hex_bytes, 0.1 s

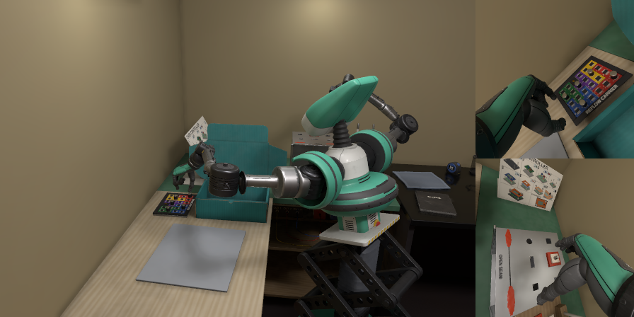R 420 472 1849, 0 100 0, -72 0 70, 96, tips 15 -12 123, 21 106 124, 4 106 125, -13 107 122, -28 104 102. L -225 696 1527, -4 100 3, 94 5 -35, 26, tips 15 -18 124, 15 -76 126, 6 -44 74, -10 -40 66, -22 -39 59. Base. Camera 828, 0 34 94, 100 -1 0

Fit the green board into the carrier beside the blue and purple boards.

done
